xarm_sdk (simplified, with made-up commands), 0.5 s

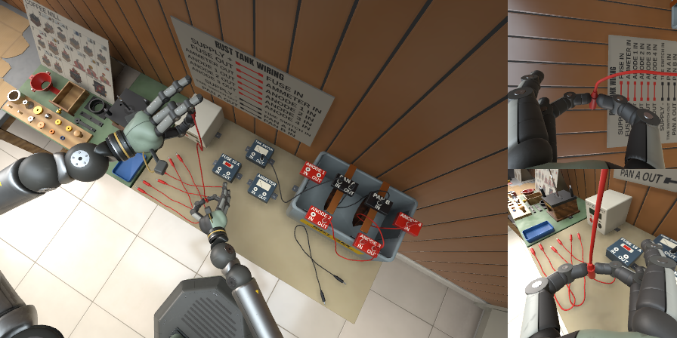R 524 291 919, 45 78 -44, 87 -49 2, 6, tips 0 -14 128, 23 78 145, 0 9 129, -23 78 145. L 633 323 1380, 94 -34 -10, -10 4 -99, 6, tips 0 15 128, 23 -78 145, 0 -9 131, -23 -78 145. Base. Camera 488 38 1969, 20 17 -96, 63 -78 -1
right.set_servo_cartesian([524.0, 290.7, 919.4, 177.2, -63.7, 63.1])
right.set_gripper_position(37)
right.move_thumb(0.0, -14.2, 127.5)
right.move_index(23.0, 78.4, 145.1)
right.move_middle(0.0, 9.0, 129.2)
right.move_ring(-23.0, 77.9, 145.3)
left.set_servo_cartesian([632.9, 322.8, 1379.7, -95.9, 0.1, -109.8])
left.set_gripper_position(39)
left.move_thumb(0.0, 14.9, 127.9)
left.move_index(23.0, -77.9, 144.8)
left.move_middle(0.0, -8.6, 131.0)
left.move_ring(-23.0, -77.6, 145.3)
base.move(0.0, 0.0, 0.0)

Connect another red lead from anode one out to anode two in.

right.set_servo_cartesian([524.2, 291.5, 919.0, 177.1, -63.6, 63.1])
right.set_gripper_position(0)
right.move_thumb(0.0, -4.0, 121.2)
right.move_index(23.0, 78.3, 145.2)
right.move_middle(0.0, -7.9, 118.8)
right.move_ring(-23.0, 77.8, 145.3)
left.set_servo_cartesian([632.6, 324.4, 1379.5, -95.9, 0.0, -109.8])
left.set_gripper_position(0)
left.move_thumb(0.0, 9.9, 125.1)
left.move_index(23.0, -78.5, 144.7)
left.move_middle(0.0, -0.4, 126.7)
left.move_ring(-23.0, -76.6, 145.2)
base.move(5.9, 132.0, -10.0)
